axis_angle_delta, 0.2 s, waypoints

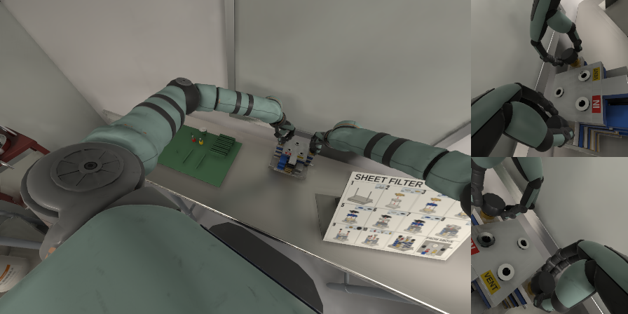R 593 -11 157, 0 -1 -100, 92 40 0, 30, tips 7 17 105, 19 59 105, 4 61 105. L 573 117 157, 0 0 -100, -81 59 0, 25, tips 23 -20 104, 19 -57 105, 2 -59 105. Base. Head 33 54. Camera 57 41 674, 50 32 -81, 54 -84 0

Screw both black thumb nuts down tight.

right position: 0.0 0.0 0.0; rotation: -0.06 0.89 -0.46 0.1; gripper: 4.5; thumb: 0.4 -0.9 -0.1; index: -0.1 1.0 0.0; middle: 0.0 0.7 0.0
left position: 0.0 0.0 0.0; rotation: -0.42 0.44 -0.79 0.1; gripper: 4.1; thumb: -0.7 1.0 0.0; index: 0.0 -0.9 0.0; middle: 0.0 -0.9 0.0
base: 0.0 0.0 0.0
head: -0.1 0.0
